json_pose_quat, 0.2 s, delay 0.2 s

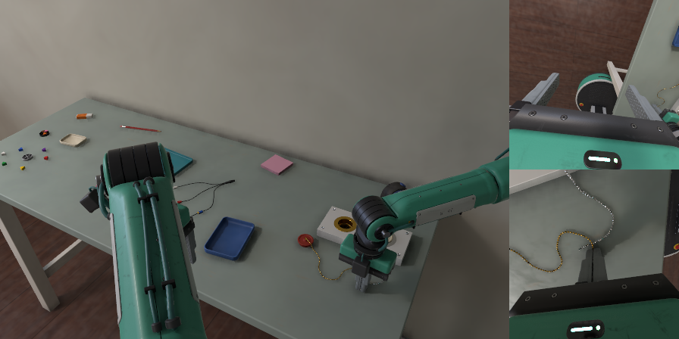R 442 -176 12, 0 0 -100, -100 8 0, 0. L 667 187 287, 0 0 -100, 0 -100 0, 110. Camera 324 470 802, 42 -69 -59, -86 -50 -3
{"right": {"position": [0.442, -0.176, 0.012], "rotation": [0.000, -0.677, 0.736, 0.000], "gripper": 0.000}, "left": {"position": [0.667, 0.187, 0.287], "rotation": [0.000, -1.000, 0.000, 0.001], "gripper": 0.110}}

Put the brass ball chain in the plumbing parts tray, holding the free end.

{"right": {"position": [0.445, -0.176, 0.029], "rotation": [-0.001, -0.678, 0.735, 0.001]}}
